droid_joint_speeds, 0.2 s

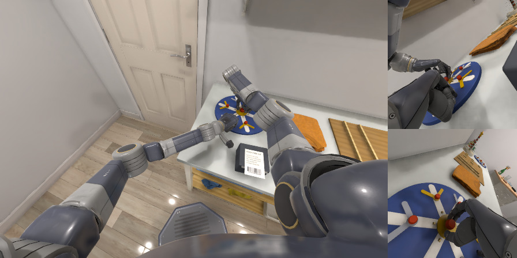R joints 22 74 -67 26 31 -106 122, 589 -415 37, 0 0 -100, -55 -83 0, 28, tips 15 24 125, 24 66 126, 7 68 125, -10 43 56, -22 42 51. L joints -18 56 -76 53 17 -12 40, 490 -324 20, 25 -48 -84, -39 74 -54, 0, tips 21 -44 80, 17 -49 125, 6 -43 74, -10 -40 66, -22 -38 60. Torso joints 581. Base. Head -12 53. Camera 105 -15 583, 59 -13 -80, -21 -98 0

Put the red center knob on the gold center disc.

[0.56, -0.17, -0.43, 1.13, 0.05, 0.11, -0.47, 0.72, 0.000, 0.000, 0.000, 0.000, 0.000, 0.000, 0.000, -0.005, 0.000, 0.000, 0.000, 0.000, 0.000, 0.000, 0.000, 0.00, 0.00, 0.01, 0.01, -0.01, -0.01, 0.00, 1.00, 0.000, 0.000, 0.000, 0.000, 0.000, 0.000, 0.000, 0.000, 0.000, 0.000, 0.000, 0.000, 0.000, 0.000, 0.000, -0.001, 0.000, 0.000, 0.00, 0.00, 0.00]
